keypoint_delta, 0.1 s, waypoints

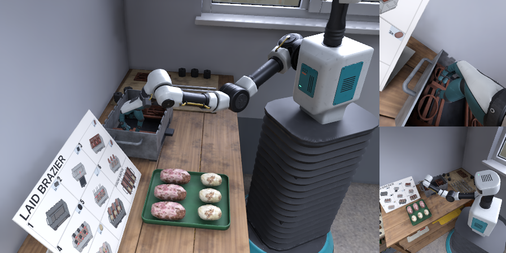R -193 649 921, -1 100 0, -99 -1 15, 21, tips 15 29 124, 24 65 125, 7 65 125, -10 40 63, -21 39 58. Base. Camera 1561, 2 57 82, 100 -3 0

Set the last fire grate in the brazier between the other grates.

R499450519507500502497500502t500500500i500500500m500501500r500500502l500500501 B500500500
